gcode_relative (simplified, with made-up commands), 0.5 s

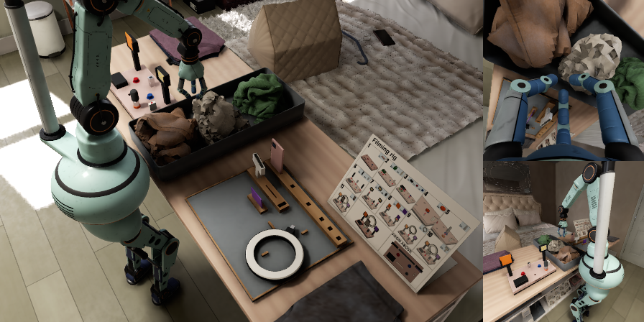R 343 -87 1039, 0 1 -100, 94 -33 0, 22, tips 0 -19 147, 16 10 147, -16 9 147. Base. Camera -570 -1036 2098, 53 42 -74, 62 -79 -1

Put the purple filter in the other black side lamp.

G91 G1 X-35.1 Y-113.1 Z-26.4 A0.2 B-0.5 C0.0 S22.4
